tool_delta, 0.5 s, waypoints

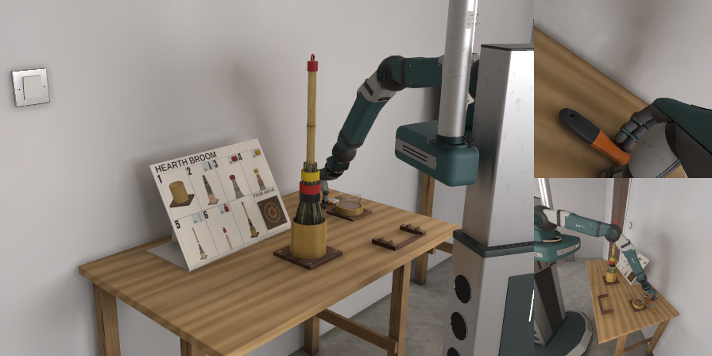R 182 704 1956, 0 100 0, -46 0 89, 35, tips 15 20 125, 21 70 125, 4 70 125. Base. Camera 719, 0 30 95, 100 0 0

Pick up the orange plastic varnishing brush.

R500500500500501500481t500510500i500489500m500490500 B500500500
